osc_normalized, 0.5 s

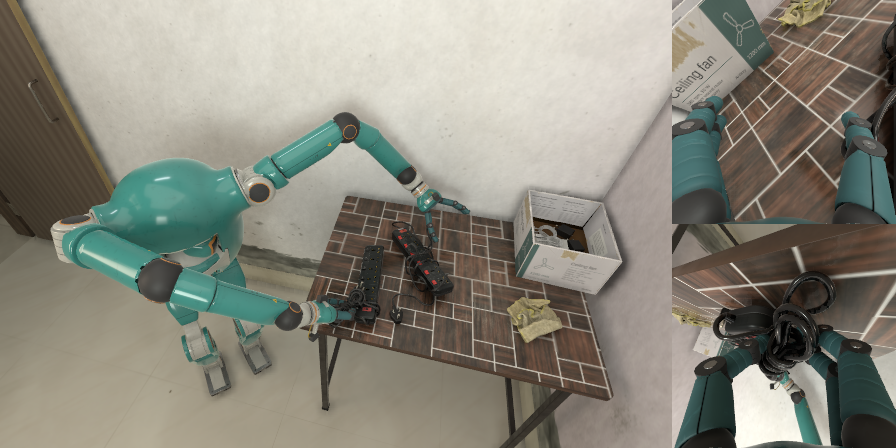R 458 333 47, -10 79 -60, -89 -34 -30, 24, tips 0 -23 145, 12 22 146, -12 13 146. L 370 817 89, 77 32 -56, 6 -90 -43, 126, tips 0 75 146, 12 -74 146, -12 -74 146. Camera 977 -9 972, -63 37 -68, 51 86 0

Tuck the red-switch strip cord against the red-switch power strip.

[0.000, 0.000, 0.000, 0.000, 0.000, 0.000, 0.86, 0.000, 0.000, 0.000, 0.000, 0.000, 0.000, 0.000, 0.000, 0.000, -0.034, -0.005, 0.050, 0.000, 0.000, 0.000, -1.00, 0.000, 0.000, 0.000, 0.000, 0.000, 0.000, 0.000, 0.000, 0.000]
